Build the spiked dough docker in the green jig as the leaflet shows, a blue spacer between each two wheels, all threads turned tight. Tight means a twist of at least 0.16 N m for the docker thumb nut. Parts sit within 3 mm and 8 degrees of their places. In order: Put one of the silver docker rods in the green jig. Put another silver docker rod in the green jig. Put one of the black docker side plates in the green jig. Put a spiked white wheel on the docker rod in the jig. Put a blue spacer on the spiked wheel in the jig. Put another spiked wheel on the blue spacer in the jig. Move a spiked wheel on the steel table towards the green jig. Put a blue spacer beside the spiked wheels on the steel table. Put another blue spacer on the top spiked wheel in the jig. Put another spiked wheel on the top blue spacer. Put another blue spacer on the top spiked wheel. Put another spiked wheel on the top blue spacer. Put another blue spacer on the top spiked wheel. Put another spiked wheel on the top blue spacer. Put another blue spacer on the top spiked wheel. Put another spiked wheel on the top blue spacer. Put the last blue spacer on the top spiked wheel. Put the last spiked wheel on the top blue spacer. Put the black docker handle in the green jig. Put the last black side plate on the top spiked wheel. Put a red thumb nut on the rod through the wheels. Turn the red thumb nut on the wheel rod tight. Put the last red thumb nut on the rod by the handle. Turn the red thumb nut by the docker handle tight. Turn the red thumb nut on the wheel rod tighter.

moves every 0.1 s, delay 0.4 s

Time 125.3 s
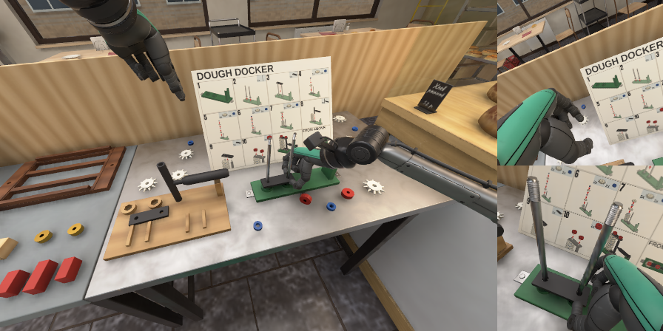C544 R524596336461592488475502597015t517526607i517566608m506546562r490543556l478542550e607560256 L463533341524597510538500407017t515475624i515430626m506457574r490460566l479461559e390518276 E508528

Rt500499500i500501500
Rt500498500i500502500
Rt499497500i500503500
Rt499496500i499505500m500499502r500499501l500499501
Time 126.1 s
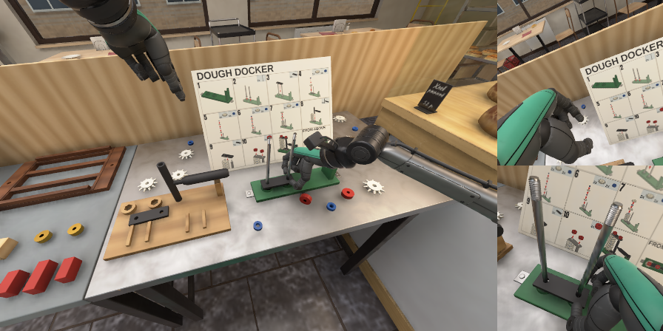C544 R524596336461592488475502597020t517522607i517570609m506545563r490542556l478542551e607560256 L463533341524597510538500407017t515475624i515430626m506457574r490460566l479461559e390518276 E508528

Rr500500502l501499504
Rr500500502l501500504
Rm500500501r500500502
R500499500r500500502
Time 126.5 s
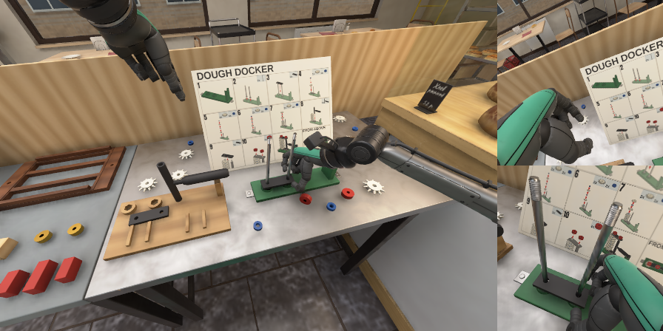C544 R524596336461592488475502597030t516516607i516578608m506543572r490540562l478539556e607560256 L463533341524597510538500407017t515475624i515430626m506457574r490460566l479461559e390518276 E508528

R502494500r500500502
R504485501
R509475505500502500500r500500501
R515469510500507500500
R521465514500513500500
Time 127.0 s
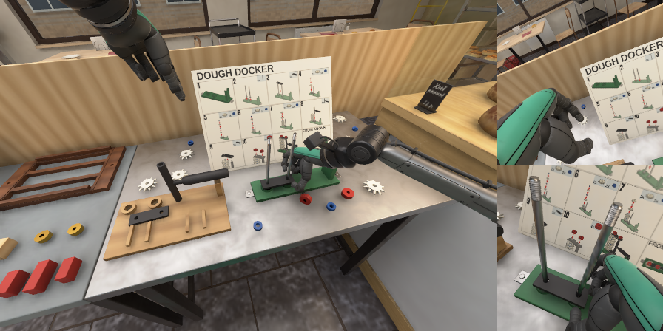C544 R524596336461591488475502597030t516516607i516578608m506543574r490540565l479539559e607559256 L463533341524597510538500407017t515475624i515430626m506457574r490460566l479461559e390518276 E508528

R525462517500516500500
R529463521501517500500
R533469525501518500500
R534480526501518501500e501488502
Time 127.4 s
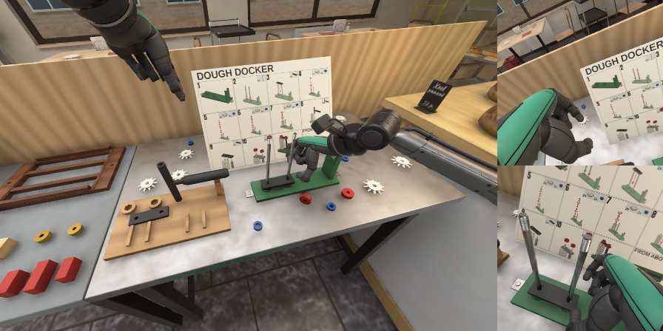C544 R529585339461591491482502598030t516516607i516578608m506543574r490540566l479539560e608555256 L463533341524597510538500407017t515475624i515430626m506457574r490460566l479461559e390518276 E508528

R532491524501518501500
R533501524500518500500
R535510526500518500500
R537514529501518500500
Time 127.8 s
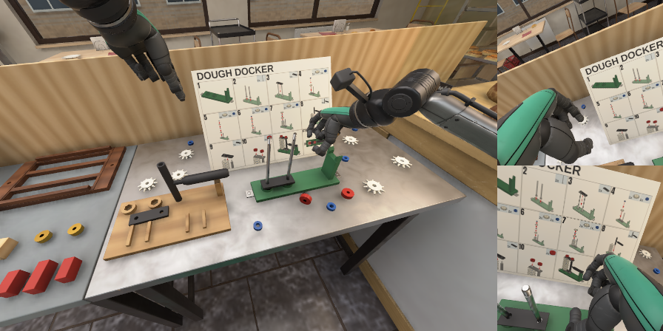C544 R542571349459591502508501600030t516516607i516578608m506543574r490540566l479539560e609550257 L463533341524597510538500407017t515475624i515430626m506457574r490460566l479461559e390518276 E508528

R539517529501519500500
R539517529501519500500
R539517530501519500500
R539517530501518500500
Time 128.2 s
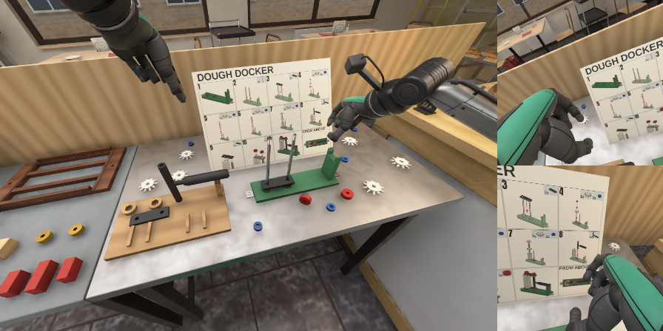C543 R557573361460591513534501594030t516516607i516578608m506543574r490540566l479539560e608550259 L463534342524597510538500407017t515475624i515430626m506457574r490460566l479461559e390518276 E508528

R539517530501518500500e486499514
R535517527501518500500e485499515
R528518522501515500500e485501514
R519521515501511499500
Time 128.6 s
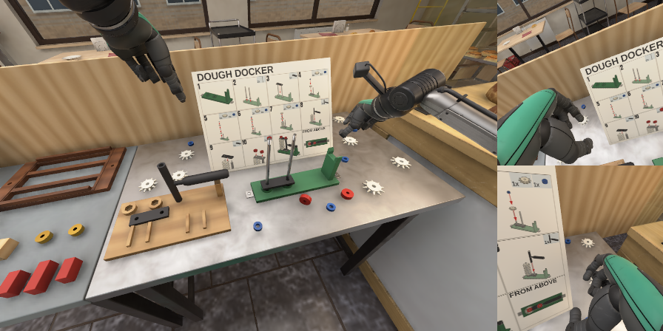C543 R574580374464590524558501582030t516516607i516578608m506543574r490540566l479539560e604552263 L463533342524597510538500407017t515475624i515430626m506457574r490460566l479461559e390518276 E508528

R511523509
R504521504
hold
R499502500
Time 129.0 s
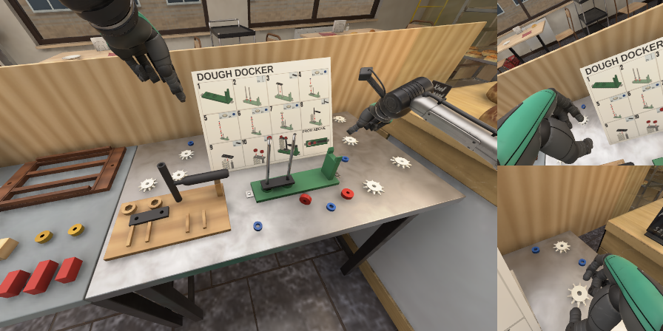C544 R588587384470590532575501566030t516516607i516578608m506543574r490540566l479539560e598551268 L463533342524597510538500407017t515475624i515430626m506457574r490460566l479461559e390518276 E508528

hold
hold
R502508503
R503516505
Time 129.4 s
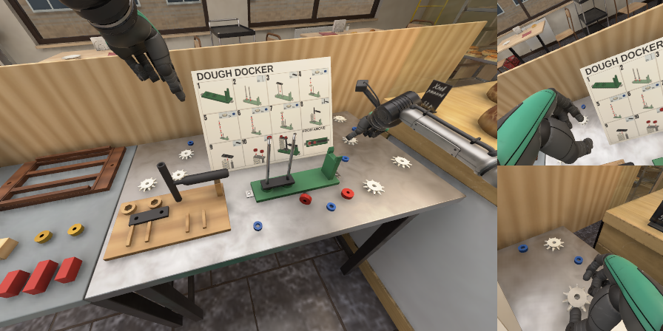C544 R590594386472590533576500564030t516516607i516578608m506543574r490540566l479539560e596553269 L463533342524597510538500407017t515475624i515430626m506457574r490460566l479461559e390518276 E508528

R502518504
R501514502
R500508500
hold
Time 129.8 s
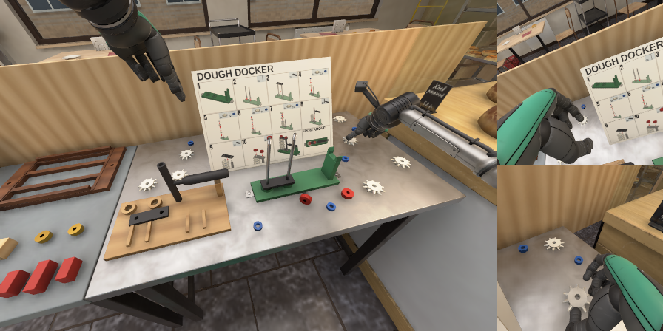C544 R590596387472590533577500564030t516516607i516578608m506543574r490540566l479539560e595554270 L463533342524597510538500407017t515475624i515430626m506457574r490460566l479461559e390518276 E508528

hold
hold
Rt500502499i500497500
Rt501507499i501492500
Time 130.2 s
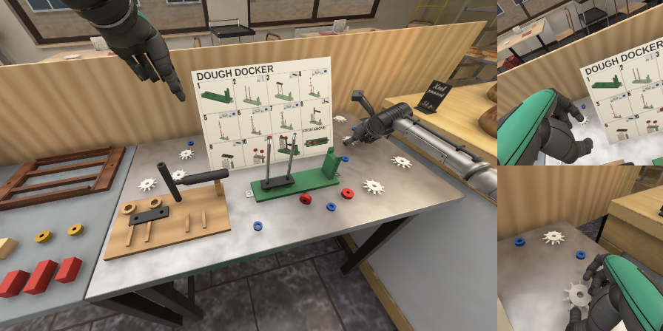C544 R590601387472590533576500564030t516516607i516578608m506543574r490540566l479539560e594556270 L463533342524597510538500407017t515475624i515430626m506457574r490460566l479461559e390518276 E508528

Rt501512499i501489500
Rt500503499i500499499
Rt500497500i500499500
Ri500498499
Rt500499500i501494499m500500498r500500499l500500499
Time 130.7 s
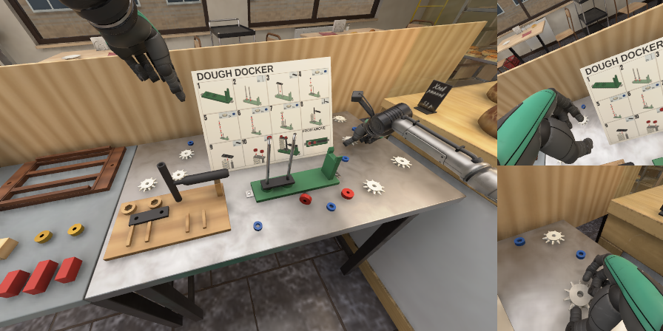C544 R590601387472590533576500564023t516520606i517572608m506543574r490540566l479539560e594556270 L463533342524597510538500407017t515475624i515430626m506457574r490460566l479461559e390518276 E508528

Ri500499500m500501500r500500501l500499500
Rt500505500i500498501m500500501l500500501
Rr500500501l500500501
Rt501504500
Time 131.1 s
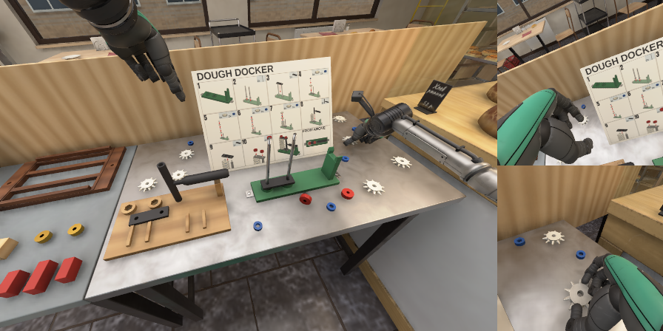C544 R591601387472590533576500564021t517520606i517569607m506543574r490540566l479539560e594556270 L463533342524597510538500407017t515475624i515430626m506457574r490460566l479461559e390518276 E508528

Rt500501499i500497498r500500499l500500499
Rt500503498i501495497m500500497r500500497l500500498
Rt500505498i501493497l501500497
R500498500m500500497r500500497
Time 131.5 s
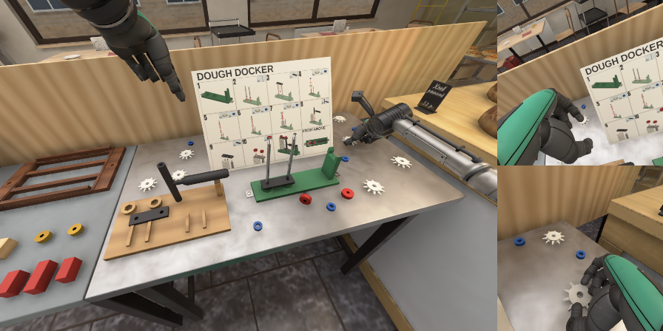C544 R590601387472590533576500564018t517523607i517568608m506543574r490540567l479539560e594556270 L463533342524597510538500407017t515475624i515430626m506457574r490460566l479461559e390518276 E508528

R500489499m500500497r500500497l501501497
R498479497m500500497r500500497
R490473489m500500497r500500497l500500498
R480472479500499501500m500500497r500500497l500500498e519494487
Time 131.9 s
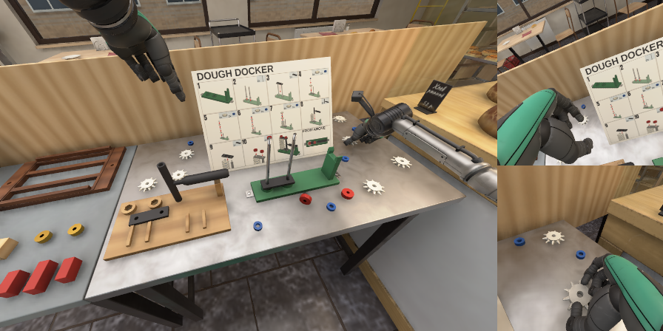C544 R591601387472590533576500564017t517524607i517568608m506543572r490540564l479539558e594556270 L463533342524597510538500407017t515475624i515430626m506457574r490460566l479461559e390518276 E508528

R474471471e522494483
R470470466m500500497r500501497l500501498e520494484
R468470465499499500500e516494486
R468470465499498500500t499505498m500501497l500501498
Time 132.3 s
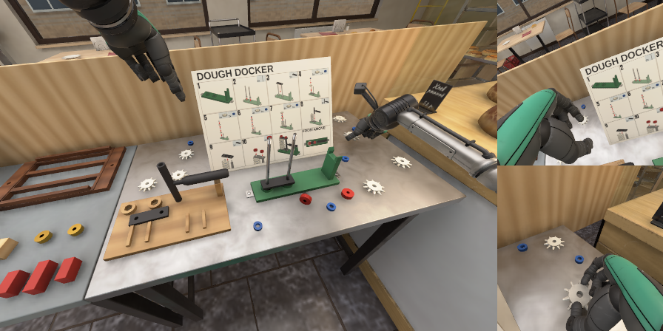C544 R588592384472590534577500564017t517524607i517568608m506543568r490540560l479540555e599554267 L463533342524597510538500407017t515475624i515430626m506457574r490460566l479461559e390518276 E508528

R468469465
R467469464r500501499l500501499
R467469465499498500500
R468469465e503490500
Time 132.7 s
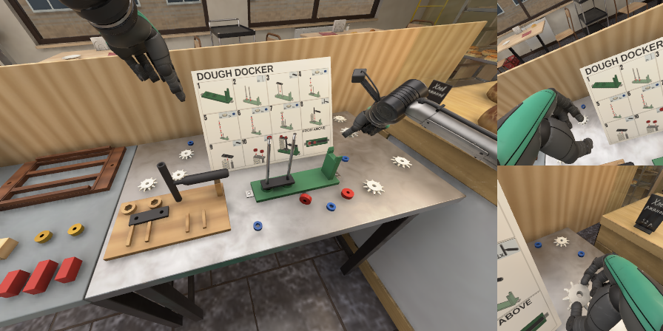C544 R575580371472590534576499565017t517524607i517568608m506543565r490541557l479541552e606551261 L463533342524597510538500407017t515475624i515430626m506457574r490460566l479461559e390518276 E508528

R468468465m500501499r499502499e501488502
R467469465499499501500
R464471466
R461475469499498500500
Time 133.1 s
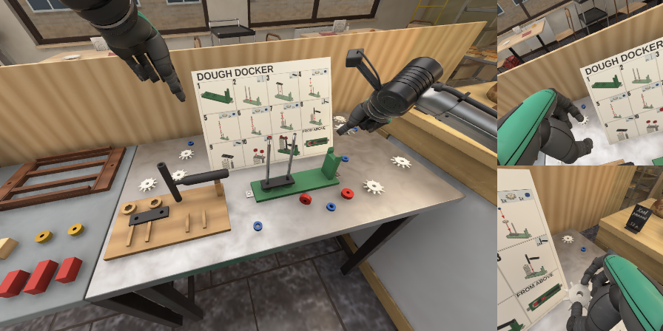C544 R562567356471590534575499566018t517524607i517568608m506544563r490541556l478542551e608548259 L463533342524597510538500407017t515475624i515430626m506457574r490460566l479461559e390518276 E508528

R454481475
R450487481e472492527
R448493487499499500500e470486527
R451498491e473477523
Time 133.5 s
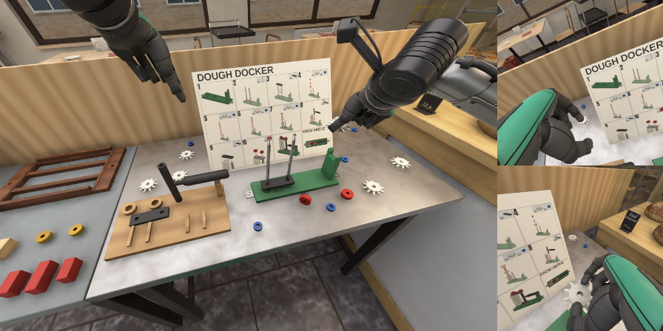C543 R547555342470589533574500567018t517524607i517568608m506545562r490543556l478542551e606545263 L463534342524597510538500407017t515475624i515430626m506457574r490460566l479461559e390518276 E508528

R464505494e482480514
R479509496e490491507
R491507498
R497503499
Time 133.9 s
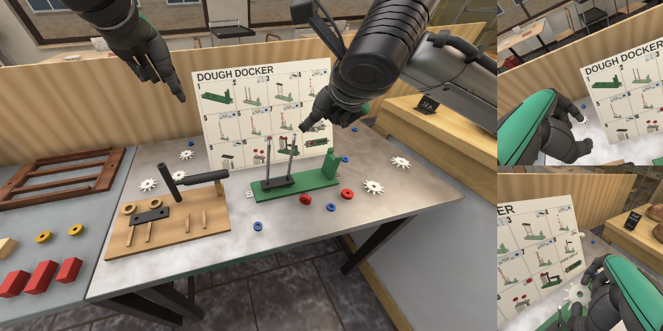C544 R527550335470590532573500568018t517524607i517568608m506545562r490543556l478542551e594539274 L463533342524597510538500407017t515475624i515430626m506457574r490460566l479461559e391518276 E508528

R499500500500499500500
hold
hold
R491501499
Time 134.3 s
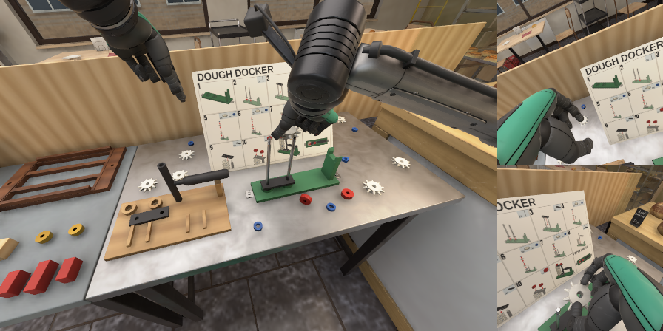C544 R518553333470590532573500568018t517524607i517568608m506545562r490543556l478542551e591537276 L463533342524597510538500407017t515475624i515430626m506457574r490460566l479461559e390518276 E508528

R482502499e487492508
R478502499e486486508
R481501500e487489507
R489500500
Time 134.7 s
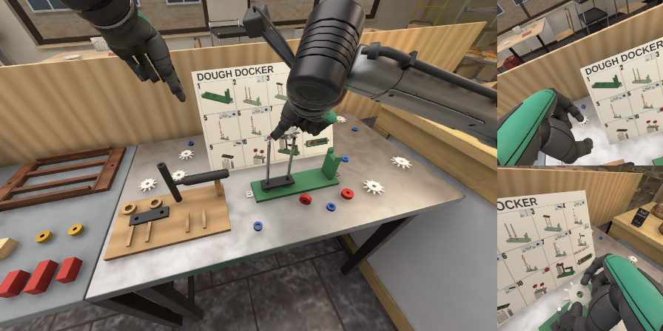C544 R518553333470590532573500569018t517524607i517568608m506545562r490543556l478542551e590537276 L463533342524597510538500407017t515475624i515430626m506457574r490460566l479461559e390518276 E508528

R497500499
hold
hold
hold
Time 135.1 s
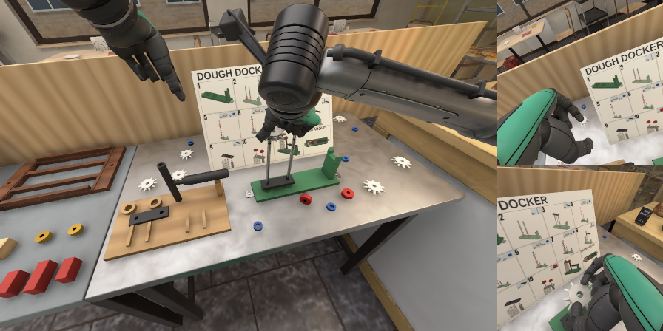C544 R510554333470590532572500569018t517524607i517568608m506545562r490543556l478542551e585532279 L463533341524597510538500407017t515475624i515430626m506457574r490460566l479461559e391518276 E508528

hold
R500500500
R500501500
R500502500
R500504500
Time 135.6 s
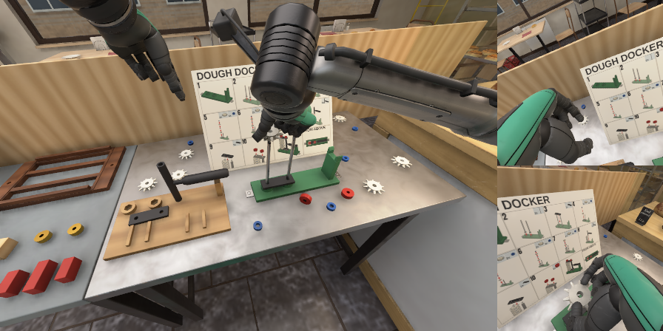C544 R509554333470590532572500569018t517524607i517568608m506545562r490543556l478542551e585532279 L463533341524597510538500407017t515475624i515430626m506457574r490460566l479461559e390518276 E508528

R500505500
R500505500
R500504499
hold
hold
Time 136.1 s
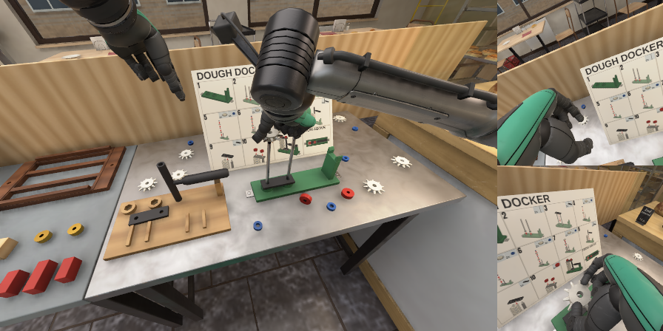C544 R509555333470590532572500569018t517524607i517568608m506545562r490543556l478542551e585533279 L463533341524597510538500407017t515475624i515430626m506457574r490460566l479461559e390518276 E508528

hold
R500511500
R500524500
R500535500
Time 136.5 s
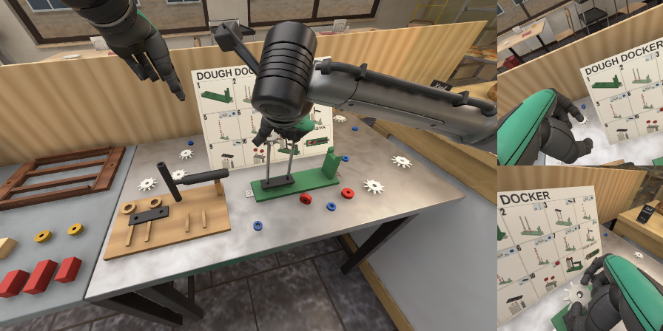C544 R509556333470590532572500569018t517524607i517568608m506545562r490543556l478542551e585534279 L463533341524597510538500407017t515475624i515430626m506457574r490460566l479461559e390518276 E508528

R500540500e503516497
R500543500e503516496
R500543499e502517496
R500541499e501518497
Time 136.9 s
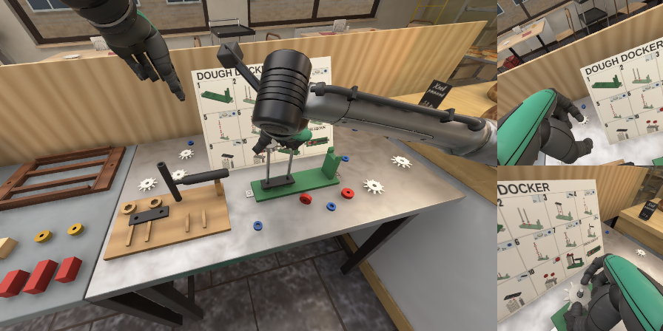C544 R509565333470590532572500569018t517524607i517568608m506545562r490543556l478542551e586538278 L463533341524597510538500407017t515475624i515430626m506457574r490460566l479461559e390518276 E508528

R500537500e500516497
R500527500
R500517499
R500509499
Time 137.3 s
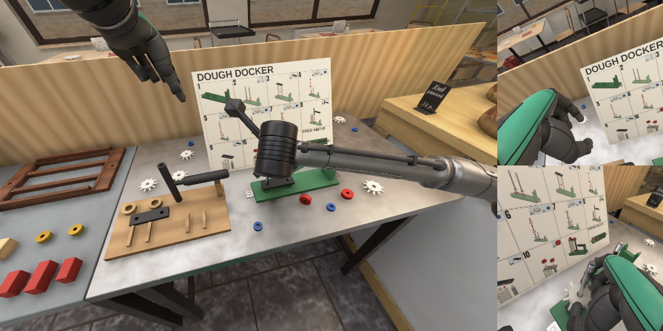C544 R509584333470590532572500569018t517524607i517568608m506545562r490543556l478542551e587546277 L463533342524597510538500407017t515475624i515430626m506457574r490460566l479461559e390518276 E508528

hold
hold
hold
Rt500503499i501496499
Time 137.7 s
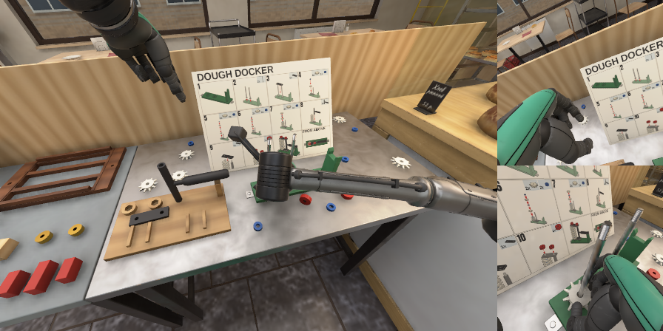C543 R509593333470590532572500569018t517524607i517568608m506545562r490543556l478542551e587550276 L463533342524597510538500407017t515475624i515430626m506457574r490460566l479461559e390518276 E508528

Rt500499500i500499500
Ri500501500
Rt500498500i500502500
Rt500497500i500503500
Rt499493500i499508499m500499505r500498504l501498502
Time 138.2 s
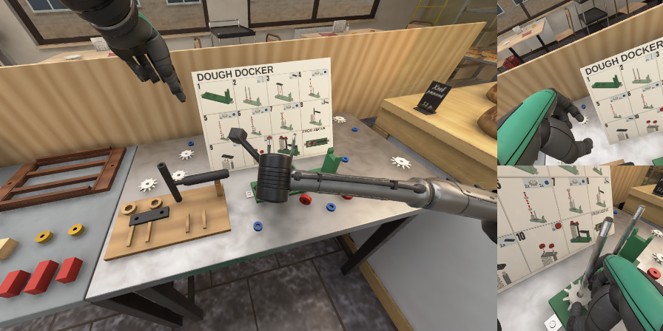C544 R509593333470590532572500569018t517523607i517568608m506545562r490543556l478542551e587550276 L463533342524597510538500407017t515475624i515430626m506457574r490460566l479461559e390518276 E508528

Ri499508499m500499506r500499504l501497503
Rm500500506r500498507l500498505
Rt500499500m500500506r500500504
Rm500499505r500500504l500500503
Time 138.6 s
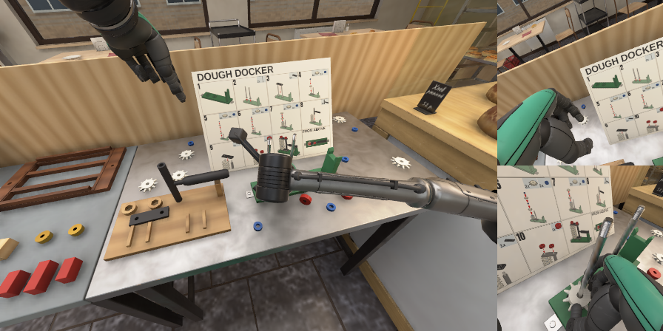C544 R509593333470590532572500569024t516519607i517572608m506545563r490542557l478541552e587550276 L463533342524597510538500407017t515475624i515430626m506457574r490460566l479461559e390518276 E508528

R500496496m500499504r500500502
R501491489r500500502l501500502
R502486484r500500502
R503485482m500500501l501500502
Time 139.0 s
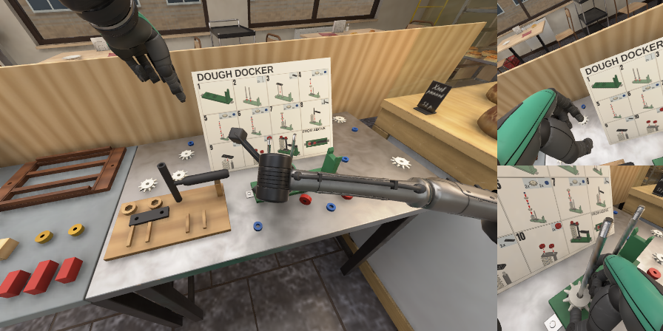C544 R509593333470590532572500569030t516516607i516578607m506544572r490541563l478539557e587550276 L463533342524597510538500407017t515475624i515430626m506457574r490460566l479461559e390518276 E508528

R502488486r500499501
R501494493l500500501
hold
hold
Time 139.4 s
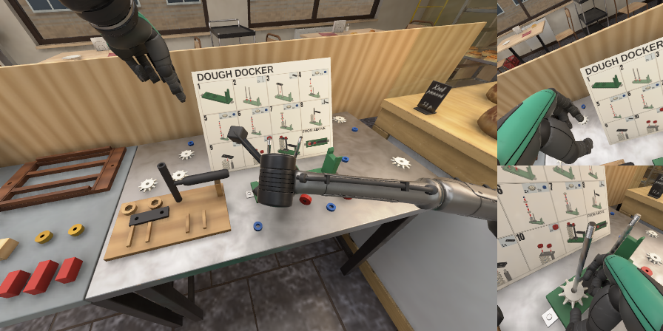C544 R510588328469590532572500569030t516516607i516578607m506543574r490541565l479539559e589549275 L463533342524597510538500407017t515475624i515430626m506457574r490460566l479461559e390518276 E508528

hold
hold
hold
hold
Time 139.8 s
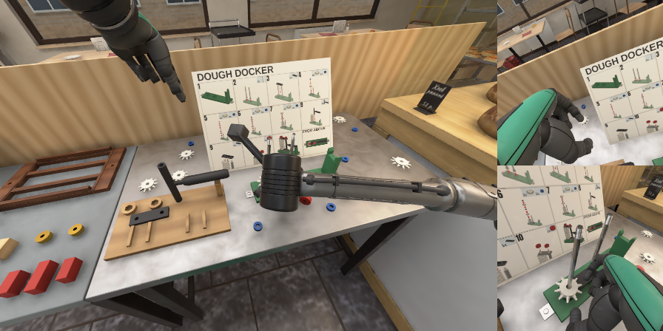C544 R510586326470590532572500569030t516516607i516578607m506543574r490540566l479539560e589549275 L463534342524597510538500407017t515475624i515430626m506457574r490460566l479461559e390518276 E508528

hold
hold
hold
hold
